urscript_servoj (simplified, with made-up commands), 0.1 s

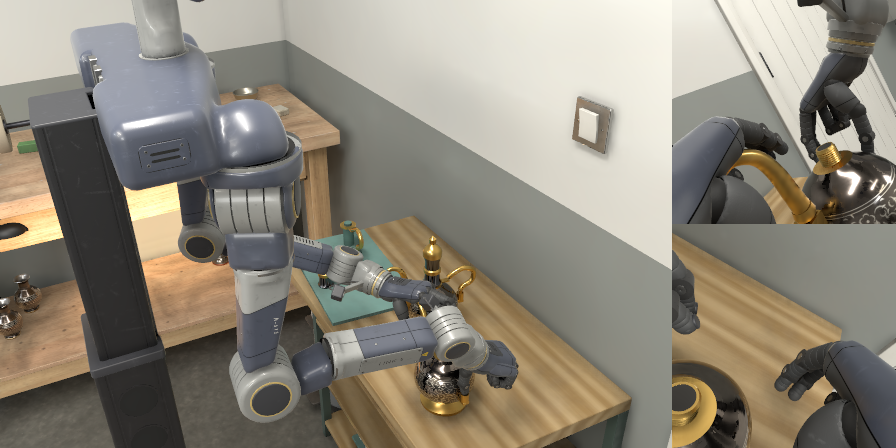R joints -63 -2 68 86 19 -49 -9, 472 -184 90, 1 21 -98, 100 1 1, 56, tips 15 11 124, 24 82 125, 6 82 125, -10 40 66, -21 39 59. L joints 61 8 -86 67 110 -36 -103, 448 -53 124, 27 -62 -74, -51 56 -65, 88, tips 15 5 124, 24 -98 125, 6 -98 125, -10 -40 66, -21 -39 60. Torso joints 713. Base. Camera -113 -955 969, 33 81 -49, 91 -40 -6
right: servoj([-1.1009, -0.0262, 1.1896, 1.4972, 0.3256, -0.8601, -0.1516])
right: rq_move(107)
right: set_thumb([0.015, 0.011, 0.124])
right: set_index([0.024, 0.082, 0.125])
right: set_middle([0.006, 0.082, 0.125])
right: set_ring([-0.010, 0.040, 0.066])
right: set_little([-0.021, 0.039, 0.059])
left: servoj([1.0623, 0.1414, -1.5034, 1.1674, 1.9250, -0.6271, -1.7945])
left: rq_move(22)
left: set_thumb([0.015, 0.005, 0.124])
left: set_index([0.024, -0.098, 0.125])
left: set_middle([0.006, -0.098, 0.125])
left: set_ring([-0.010, -0.040, 0.066])
left: set_little([-0.021, -0.039, 0.060])
set_torso([0.713])
set_base([0.000, 0.000, 0.0000])

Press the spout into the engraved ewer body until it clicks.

right: servoj([-1.0982, -0.0175, 1.1907, 1.4687, 0.3253, -0.8396, -0.1657])
right: rq_move(106)
left: servoj([0.9738, 0.1458, -1.4494, 1.1374, 1.9659, -0.5926, -1.8328])
left: rq_move(23)
left: set_thumb([0.015, 0.004, 0.124])
set_base([0.000, 0.000, -0.0002])
